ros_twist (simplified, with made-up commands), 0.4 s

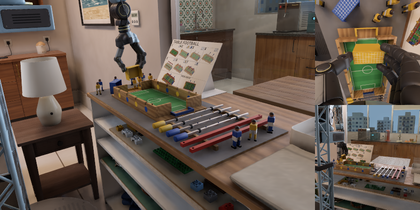R 586 183 172, 13 0 -99, 99 -1 13, 76, tips 0 -48 176, 30 40 178, 0 51 178, -30 38 177. Base. Camera 53 -1098 420, 44 84 -32, 88 -48 -6

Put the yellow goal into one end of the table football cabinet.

twist: {linear: {x: 0.005, y: 0.063, z: -0.039}, angular: {x: 0.00, y: -0.02, z: -0.01}}
gripper: {position: 0.061}
thumb: {thumb_x: 0.000, thumb_y: 0.000, thumb_z: 0.000}
index: {index_x: 0.000, index_y: 0.000, index_z: 0.000}
middle: {middle_x: 0.000, middle_y: -0.002, middle_z: -0.001}
ring: {ring_x: 0.000, ring_y: 0.000, ring_z: 0.000}
cmd_vel: {linear: {x: 0.000, y: 0.000}, angular: {z: 0.000}}
